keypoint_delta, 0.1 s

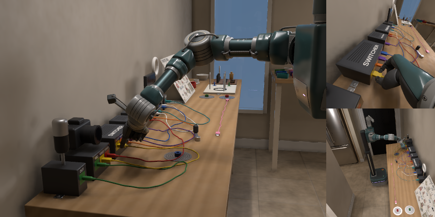R -147 400 1180, -45 87 19, 26 -7 96, 3, tips 16 35 123, 15 61 125, 6 45 62, -10 43 55, -23 42 51. Base. Camera 454, 0 23 97, 100 2 0

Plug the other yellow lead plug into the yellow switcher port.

R493501500501499507499500499t504535481i508464480m500500500r500500500l500500500 B500500500
